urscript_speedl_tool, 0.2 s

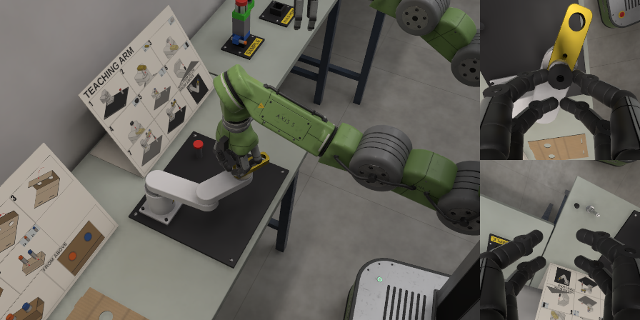R 174 842 1121, -1 100 -1, -5 -1 -100, 38, tips 18 -27 146, 18 27 147, -18 26 146, -18 -26 147. L -5 943 702, 1 100 0, 76 -1 -65, 22, tips 18 19 147, 18 -19 146, -18 -9 143, -18 8 143. Base. Camera 1155, 0 80 61, 100 0 0

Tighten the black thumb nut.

speedl(in_tool([0.000, 0.000, 0.000, 0.00, 0.00, 0.00]), a=5) # right
rq_move(179) # right
set_thumb([0.000, 0.000, 0.000]) # right
set_index([0.000, 0.000, 0.000]) # right
set_middle([0.000, 0.000, 0.000]) # right
set_ring([0.000, 0.000, 0.000]) # right
speedl(in_tool([0.011, -0.042, -0.001, 0.02, 0.03, 2.15]), a=5) # left
rq_move(241) # left
set_thumb([0.000, 0.005, 0.001]) # left
set_index([0.000, -0.007, 0.000]) # left
set_middle([0.000, -0.007, 0.000]) # left
set_ring([0.000, 0.007, 0.000]) # left
set_base([0.000, 0.000, 0.00])
